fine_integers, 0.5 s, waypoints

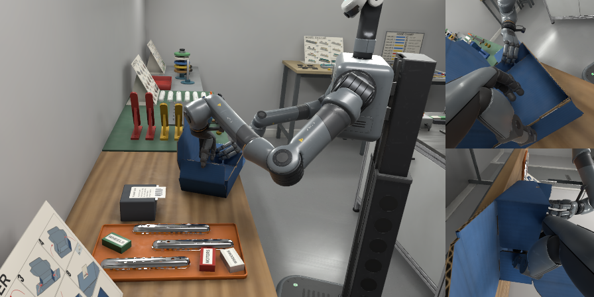R 543 -131 41, 81 27 -52, -19 96 20, 0, tips 17 41 122, 25 60 122, 6 56 125, -14 59 121. L 525 149 139, 0 7 -100, -2 100 7, 62, tips 17 -5 124, 27 -84 125, 6 -84 124, -16 -84 121. Base. Camera 173 1364 693, 22 -90 -37, -97 -26 5
54346,-13139,4092,-879,21361,3254,27,1695,4134,12179,2473,5990,12229,560,5631,12504,-1364,5891,12100,52529,14948,13941,-347,31388,1112,6241,1686,-514,12410,2693,-8390,12500,560,-8420,12443,-1591,-8399,12102,0,0,0

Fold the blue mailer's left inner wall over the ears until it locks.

54207,-13156,3279,-917,21152,3183,0,1869,5136,11809,2487,5966,12222,560,4878,12170,-1355,5495,11982,52596,20762,15158,-1660,30889,-4193,6352,1684,-447,12368,2733,-8403,12502,560,-8430,12455,-1557,-8418,12103,1,0,9
